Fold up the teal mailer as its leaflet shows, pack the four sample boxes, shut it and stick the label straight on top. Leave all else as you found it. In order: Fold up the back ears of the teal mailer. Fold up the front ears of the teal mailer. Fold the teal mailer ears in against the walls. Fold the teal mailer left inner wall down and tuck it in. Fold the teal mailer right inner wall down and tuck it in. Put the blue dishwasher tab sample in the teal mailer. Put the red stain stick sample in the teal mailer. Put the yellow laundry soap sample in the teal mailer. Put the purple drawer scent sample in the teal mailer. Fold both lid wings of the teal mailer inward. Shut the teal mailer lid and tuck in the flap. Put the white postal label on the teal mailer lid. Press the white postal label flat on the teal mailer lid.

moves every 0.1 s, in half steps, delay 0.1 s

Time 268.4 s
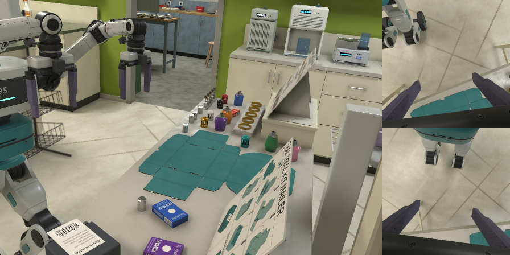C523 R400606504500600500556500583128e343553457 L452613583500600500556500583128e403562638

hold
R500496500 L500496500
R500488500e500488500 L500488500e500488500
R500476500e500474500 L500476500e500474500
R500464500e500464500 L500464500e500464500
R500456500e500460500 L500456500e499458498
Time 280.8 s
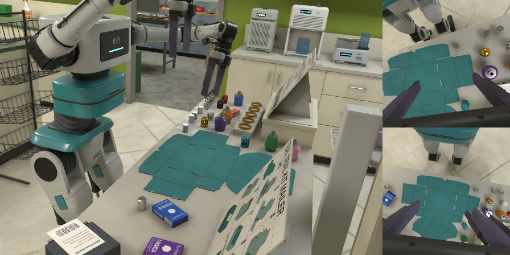C523 R494563552500600500530500595128e453509491 L529608585485598487540518590128e502556657

L524482484514494486500e509458470
L521484489512494486500e505462476
L518486492510494487500e503470481
L515488494507496491500e503480486
L509492496506496493500e502486488
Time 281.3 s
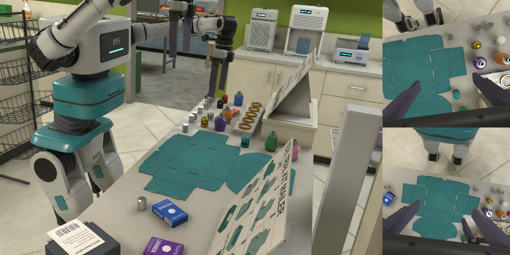C523 R494563552500600500530500595128e453509491 L535604582498600498536503593128e504547650

L506496500e500492496
Le498494501
hold
hold
hold
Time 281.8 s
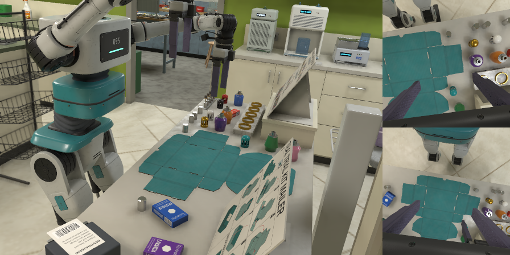C523 R494563552500600500530500595128e453509491 L536603582500600500534500594128e504545649

R503510492 L504510494500500500493
R509520481500500500492 L512524486498500501473
R517538463 L525546477
R522554448502502499484 L536564468496500500460
R527568435 L544580460496500500466
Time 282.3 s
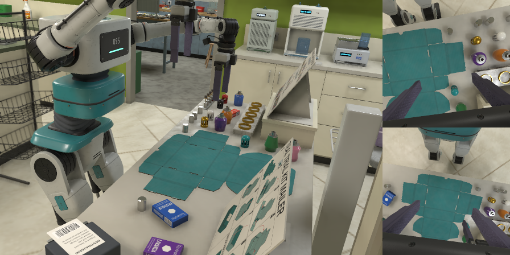C523 R497569546500600500531500595112e454513484 L540611578499600499534501594103e507550645

R531576429502502499491 L547592457496500500478
R532580426 L546600459496500500500
R531580424502502499492e497540447 L541602468496500500500e509546455
R532580426e495538452 L532596478496500500500e505542465
R534578425502502499492e494542455 L522584486496500500500
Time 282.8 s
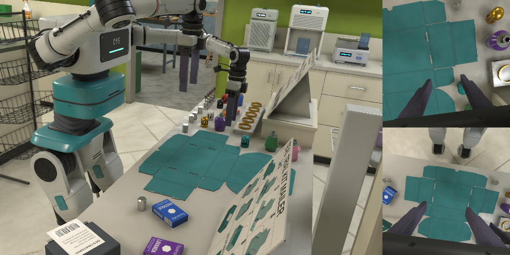C523 R506590526501600502532498595095e454525469 L551636568497600495534505594070e510563632

R532578426 L512562493
R531580424502502499492 L506538498497500499500
R531580424 L502516499
R534578425501502497493
R534580432
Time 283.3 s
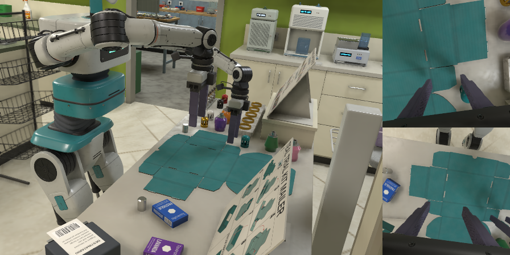C523 R515613506501600504534496594072e453539459 L554648567497600493534507594070e510568630

R535584438
R535590453e511546500
R534594468501502497500e519548509
R530590483e519546514
R522580495503500497497
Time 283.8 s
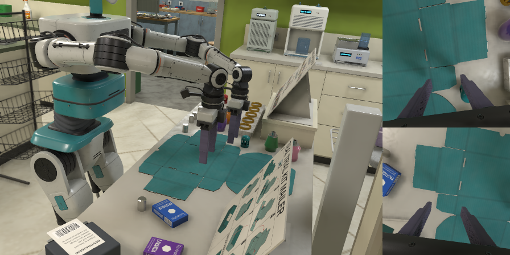C523 R524637493501600506535494594072e457553460 L554648567498600493534507594070e510568630

R513558501503500497497
R504536500
R502514499
R500504500
hold
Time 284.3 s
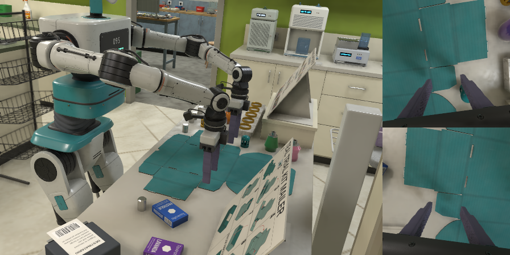C523 R527649492503600507535493593069e458558461 L554648567498600493534507594070e510568630

hold
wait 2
R501518502 L499520498
R501538502 L498538496
R501542502 L498542496
R502534504 L498534496
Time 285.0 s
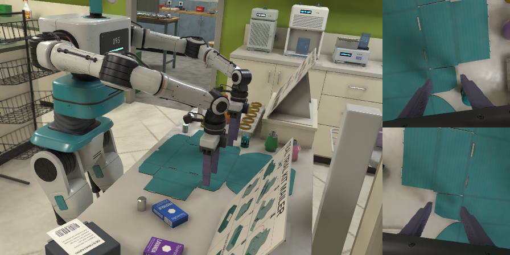C523 R527654493503600507535493593069e459561462 L553654566497600493534507594070e510571629

R500520506 L498520496
R502510506 L498510494
R504504509 L498504490
R505504513 L495504487
R505504513 L495504487
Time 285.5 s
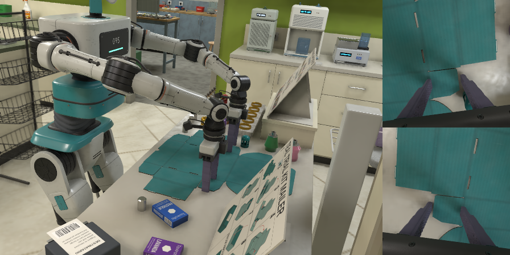C523 R527657494502600506535494593070e460563464 L553657565498600494534507594071e510572627

R505502511502498499500 L496502491
R503500507494498502500 L497498493506500498500
R503494507489500505500 L497494493511500495500
R504484509493500503500 L496484491507502497500
R505476513 L495476487
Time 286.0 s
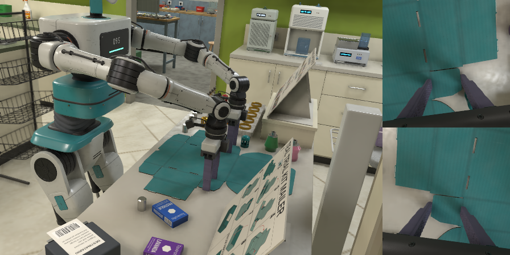C523 R527657494499600499535501594070e463562468 L553657564500600500534499594071e510571624

R505468517511500495500 L493468483489500505500
R507462523520500492500 L492462480479500507500
R509460527526498489500 L489460474473500509500e499488535
R511460532530498490500 L488460470472502512500
R513464536532500489500 L485464465470502512500
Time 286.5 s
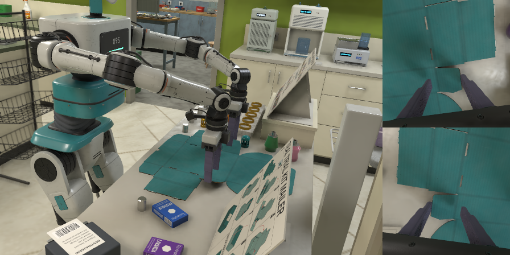C523 R528647497504599511534488593071e458559461 L552647562497599488534512593072e510568630

R514470538530500490500 L485470463470500512500
R515476541528498488500 L484478461470500512500
R516484543526498489500 L483486459474502511500
R516494543523500493500 L483494459478502509500
R515502541519500494491 L483502459482500510490
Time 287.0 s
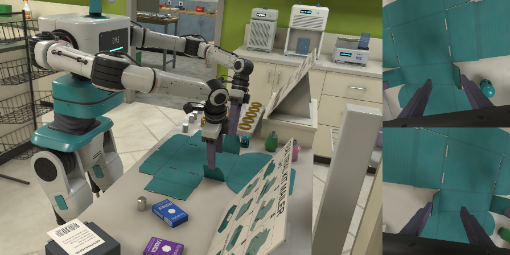C523 R531638505513594533532465588069e455560456 L549637554489593466533535588070e509569634

R514514538 L485514463490500506500
R512526534506498500476 L486526467494500502475
R510538530 L488540472
R508540525502500499491 L492552480501500502467
R508540520 L492550482
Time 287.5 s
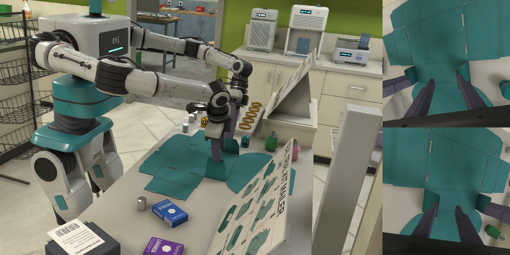C523 R534641514514591539531459585036e458565460 L545641545486591461532541586036e509573630

R506538515e510514513 L494538485e497516488
R503540512 L496538491e497514493
R504536509 L497538493e498514490
R502528506 L497530493
R501522502 L498522496
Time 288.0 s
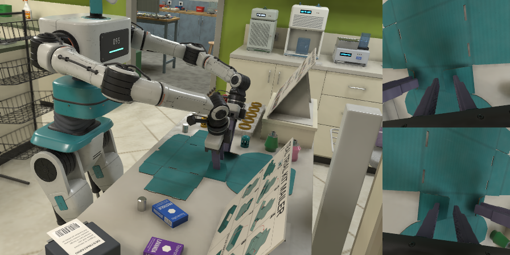C523 R536651518514591540531458585034e460569463 L544651541486591461532542585035e509577627

R500514500 L500514500
hold
hold
R502474499496500502500 L500474500504500498500
R501442497491500504511 L501442502507500497510
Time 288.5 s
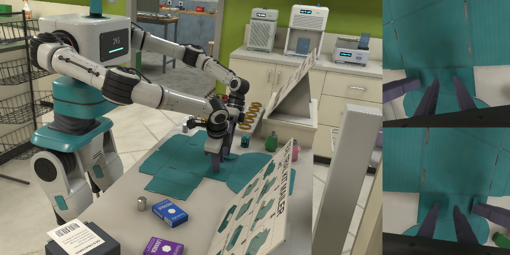C523 R536653518514591539531458585034e460568464 L544653541486591461532541585035e509577626

R495418487485500506500 L505418513515500494500
R487418475480500508512 L509416527520500492512e509438496
R484448476485500506500 L503446529517500495500e504452505
R474482485493500503514 L493482529508500499509
R458498483493500503500 L480500541506500500500
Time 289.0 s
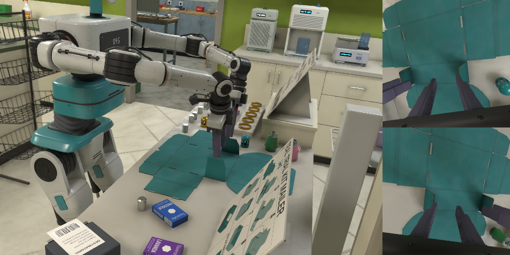C523 R533636513510596527533471590052e459556462 L544636547491596474533528590052e510566629

R442496476491500504506e471470467 L471496555509500496506
R424498473489500505500 L462498570511502495500
R414498475489500505505 L454500576512502497505
R409504484490500506500 L444504573512500497500
R408510493490500506503 L437508567510500498503
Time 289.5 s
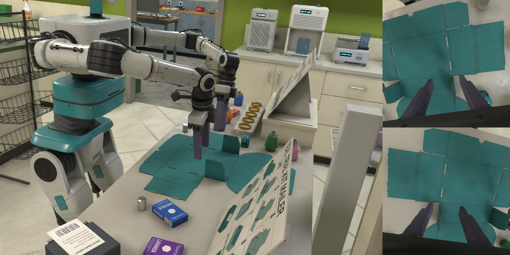C523 R514635507507598517534481592063e449549452 L535635564494598482534519592063e507562646

R406514503492500506500 L430516560508500499500
R407518511493500505503e472486479 L425520553508500499503
R410524514493498505500e482488488 L424524547508500499500
R417530513493498505500 L430530545508500499500
R431536511495500504500 L442536537506500500500
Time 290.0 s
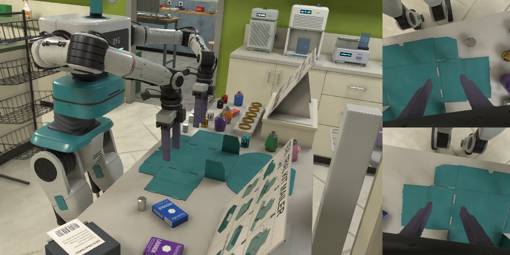C523 R489640508504599510534489593069e442546446 L515640579497599490534511593069e501563660

R447538509496500502500 L454538530504500500500
R467532505 L471532519e494506507
R482524503 L484524509
R492514501 L494512502
hold
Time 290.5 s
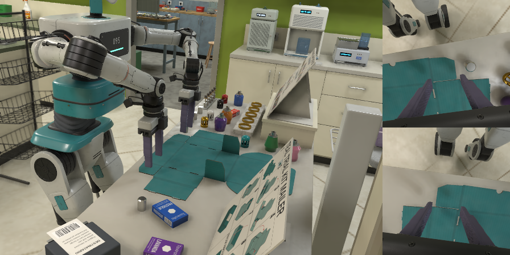C523 R478648510503600508534492594069e442549446 L505648584498600492535508594069e499565663

L500500500
hold
R502502499 L500504500
R503520501 L500520500
R503538503 L499536498
R502540504 L500540496
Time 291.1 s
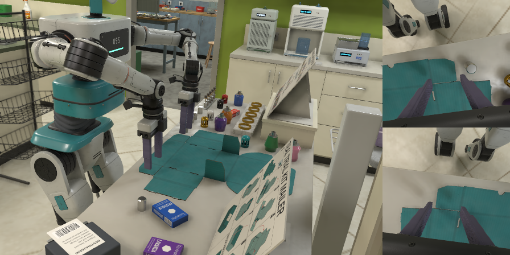C523 R478651510503600507534492594069e444552447 L505652584498600492535508593069e499567662

R502532504 L500534496
R502520504500500500500 L498520496
R502510506 L498508496
R504506509 L497506493500500500500
R504504514 L495506487
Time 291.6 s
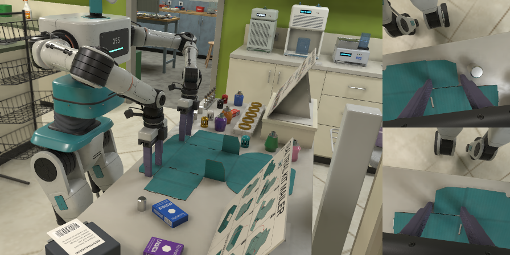C523 R479657511503600506534493594070e446554448 L505657583498600493535507594070e500570660

R504504516 L494504485
R505504511502500499500 L495502487498500501500
R504500509496500502500e518494518 L497500493504500498500
R504494509491500504500e526486526 L498494494509500496500
R505484511493500503500 L496484491507500497500e512490478
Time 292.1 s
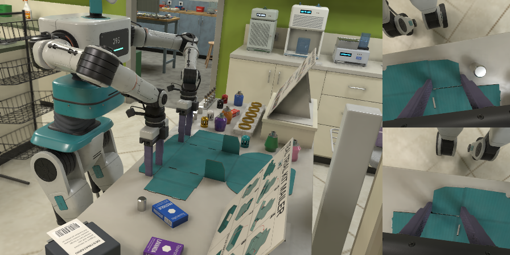C523 R479657512500600502534498594070e451553453 L505657582500600498535502594070e503570655

R505476513500500500500 L495476487500500500500e506482493
R507468517513500495500 L493468483487500505500
R507462521522500491500 L491464478477500507500
R509458527528500488500 L489458474473500509500
R510458530530498488500 L489458468470502510500
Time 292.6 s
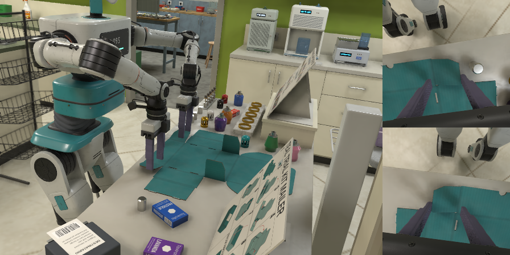C523 R480650514503600507535493594071e446550448 L504650581498600493534507594071e501566660

R512462534532498489500 L487464464469502513500
R514468538532500489500 L486470460469500513500
R515476541530500490500 L485476459470500510500
R515484541528500490500 L484484457472500510500
R516492543525500492500 L482494458476500510500
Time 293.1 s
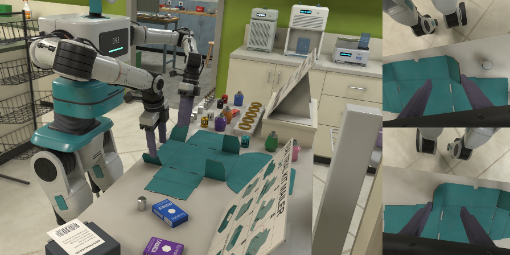C523 R482639521511595529532469589069e436551441 L502639574490595471533531589070e496566667

R515502541519500494491 L482502458480502508490
R514514538514500496500 L484514461
R512524534508500499477 L488526466493500505477
R510538528 L490536470
R508542525502500499490 L491540478496500502491
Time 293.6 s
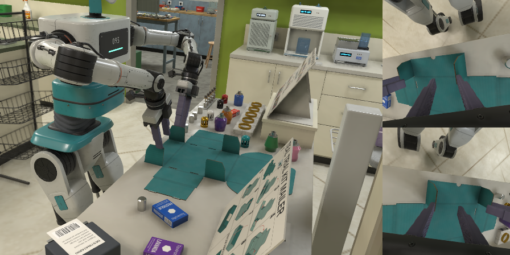C523 R486639530514591539531459586045e440554444 L498639564486591462532541586045e499569663

R507536521e524514516 L490536480e506514484
R504538514e519514514 L494538485e506512484
R505538511e515518511 L497538488e505516485
R506536508 L498536490e504514488
R502528506 L498530494
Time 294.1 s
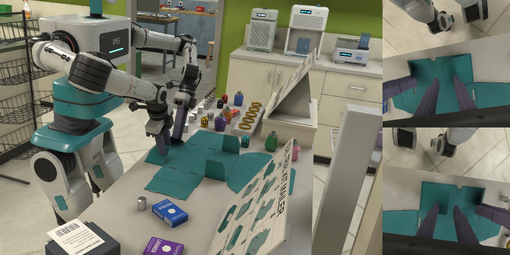C523 R487650535514591540531458585035e446559448 L496650559485591460532542585034e500573659

R501522502 L499522498
R500514500 L500512500
hold
hold
R500474500496500502500 L500474500504500498500
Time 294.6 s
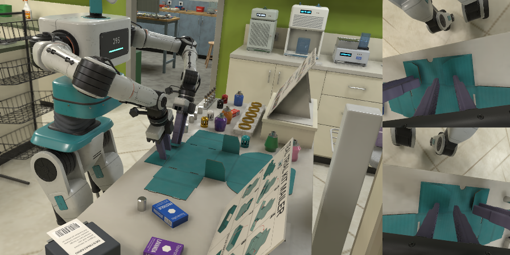C523 R488653536515591540531458585035e446561448 L496653559486591460532542585034e500574659

R499442498491500504510 L501444502509500496511
R495420487485500506500 L505420513515500494500
R492418475480500508515 L506418526521500493512
R498446479481500506500 L507446521517506493500
R509480490484500504514 L503482512508514492516
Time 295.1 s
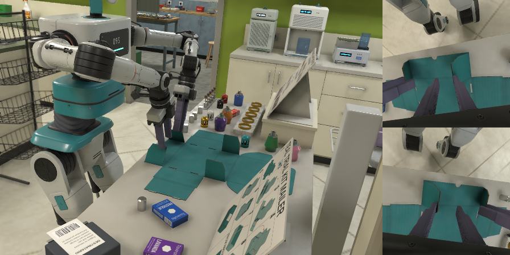C523 R487636532511595528533470590050e447548450 L497636562490595472534530589046e503564656

R522496491480500504500 L503496512504528490500
R534496488473500503522e543472551 L501496517505540487506
R543498484472500501500e544472558 L500494520507550486500
R548502480474502500522e538480554 L500494522506556484506
R552512478480502500500 L500494522508558484500
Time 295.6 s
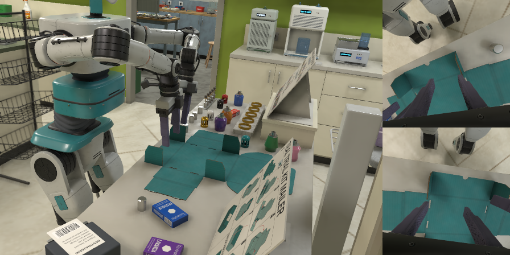C523 R495635528508599506534491594096e457542463 L498634567493598480566520573064e503562655

R552524480486500497513 L499496524509558485506e504484494
R551540481492500497500 L500496522510560487500e504484494
R549552482495500498506 L502498521511560489508e504488490
R543554484 L501502517510560492500e504492490
R536550487 L500504515508562492507e504494488
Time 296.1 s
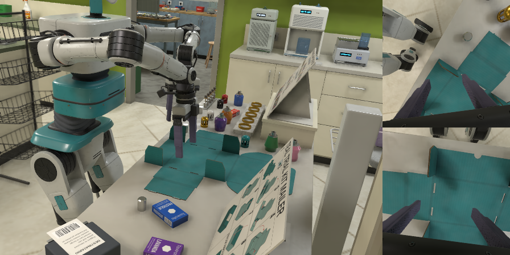C523 R509645523509600496534501594126e463549470 L498634573497600491596505526078e504559653

R526536489 L501508513508562492500
R517526493 L502514510508558494505
R507528497 L501528508507550497500
R502532499 L502542506506538498500
R500528500 L502552504502524499500
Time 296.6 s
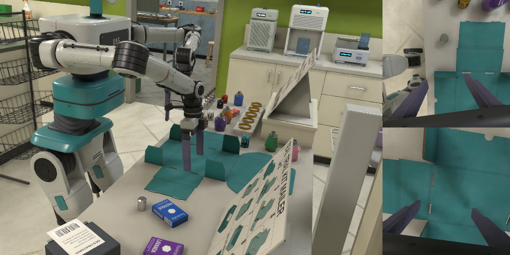C523 R514655521509600496534500594126e465555472 L498638576500600499596500474090e506560650

R500522500 L503554501499512498500
R501520502 L503546501
R500524500500500500503 L502532499500502500500
R500530500 L504516498
R500532500
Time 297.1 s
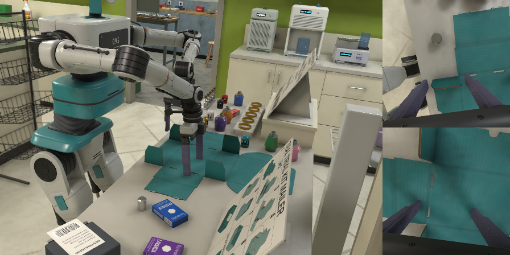C523 R514657521510599496534500594125e465556472 L498650576500600500594500465090e506566649

R500534500
hold
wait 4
L504502500
L506502500
hold
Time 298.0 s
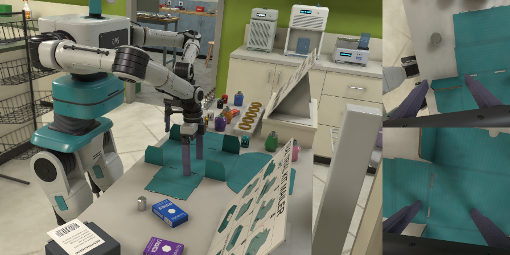C523 R514657521510599497534500594125e465557472 L498650576500600500594500465090e506566649

hold
L504502498
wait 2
R501532502 L508502499
L512502497500498500500
R501530502 L516502496e502490495
L516500496e502490495
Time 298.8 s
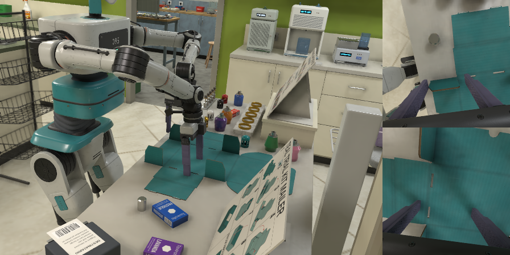C523 R514657521509599497534500594125e465557472 L500650576501600500594499466090e506565649

L517496495
L521490493
L525482492
L528476490
L534474488
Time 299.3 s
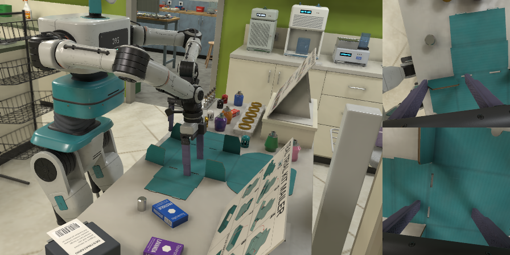C523 R514657522510599497535500594127e465557472 L503647575499600500594501466091e506563648

L537476489
L542480487
L547482483
L549486482
L551492483498500496496
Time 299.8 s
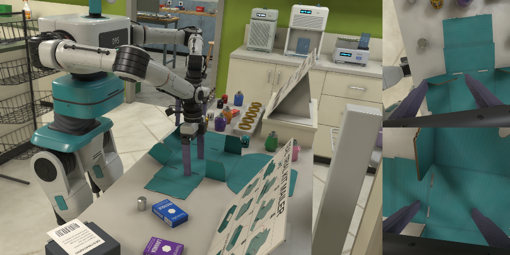C523 R515657522510599496536500593127e466557472 L511640572499600500594501466091e507560645

L551498483
L550506484
L544512486500500496484
L537516489500500496472
L529520492
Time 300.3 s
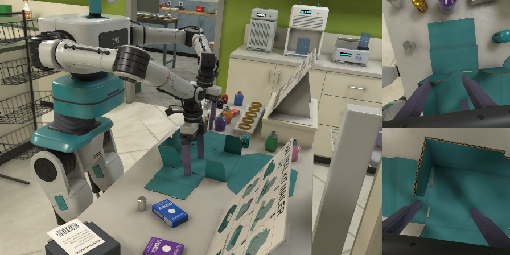C523 R515657522510599496536500593127e466557472 L521638568499600501594502466064e509560640

L524518494498500496490
L516518498
L512514497499500498503
L512504497
L518488497498500496515e501486502
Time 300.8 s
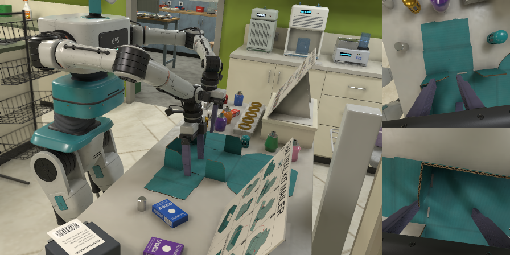C523 R515657522511599496536500593127e466557472 L524640567499600501594501466051e509561639

L531470491e501478493
L543462484499500498527
L564476476
L582496468500500500515
L585518469
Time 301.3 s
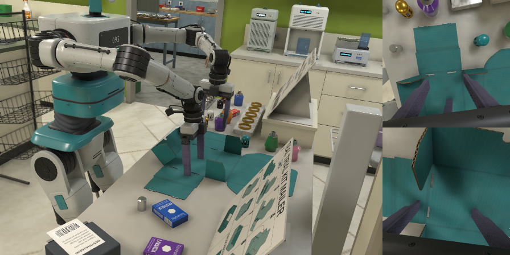C523 R515657522510599496536500593127e466556473 L536633563500600500594500466093e510558631

L576536470499500498506
L556558479
L536572487
L521564493e499526477
L509544496
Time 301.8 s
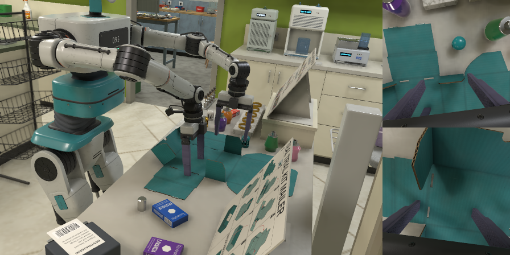C523 R515657522510599496536500593127e466556472 L551645557500600500594500466104e510566619

L504522500
L502510499500500500500
hold
L502504499
hold
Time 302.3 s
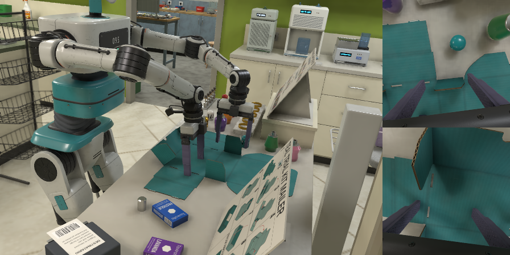C523 R515657522510599496536500593127e466556472 L552649557501600500594499466104e510567618

hold
L502504499
L500506500
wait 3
L504504498500504500488
L503506497500506500486
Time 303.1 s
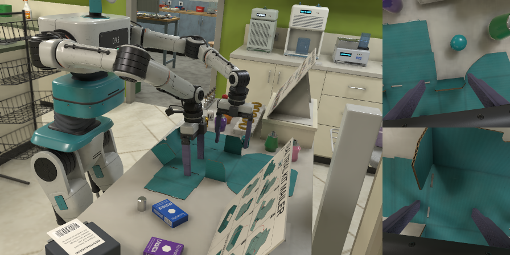C523 R515657522510599496536500593127e466556472 L551649557501600500594499465104e510567619

L499506498501504502500
L494502502
L489496505
L485490506
L482486508
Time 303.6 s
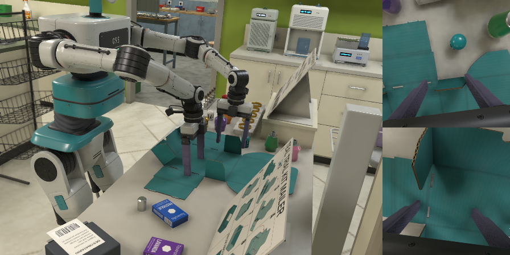C523 R515657522510599496535500594127e466556472 L550649558501600500593499463091e511567621

L478482509
L472478512
L468480511
L465484515
L459488517
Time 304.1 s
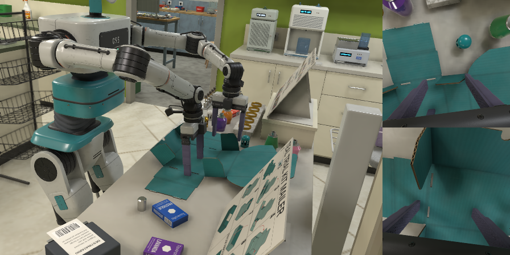C523 R514657522510599497534500594128e465556472 L545642559502600499593497463092e511563628

L456492518e499484529
L454498519502502506495
L454504519
L455508521503500507482
L458516520
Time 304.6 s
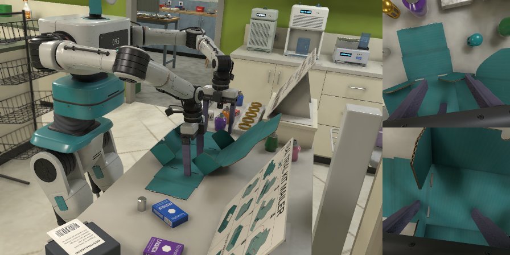C523 R514657522510599497534500594128e465557472 L534638563504600498593496463091e510560636

L466522516505500507477
L476524514
L482524510502500506490
L490524506
L495522504
